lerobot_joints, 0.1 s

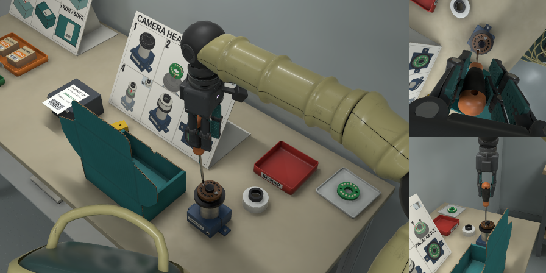R joints 131 6 78 90 -50 -86 -19, 604 218 1068, 1 0 -100, -99 -12 -1, 31. Torso joints 435. Camera -58 -207 1832, 60 39 -70, 54 -84 1
{"j1.pos": 130.5, "j2.pos": 6.4, "j3.pos": 78.4, "j4.pos": 89.9, "j5.pos": -50.2, "j6.pos": -85.5, "j7.pos": -19.3, "grip.pos": 28, "t1.pos": 434.7}

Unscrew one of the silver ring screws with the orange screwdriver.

{"j1.pos": 125.9, "j2.pos": 6.9, "j3.pos": 83.3, "j4.pos": 89.7, "j5.pos": -54.0, "j6.pos": -89.2, "j7.pos": -44.7, "grip.pos": 20, "t1.pos": 434.7}
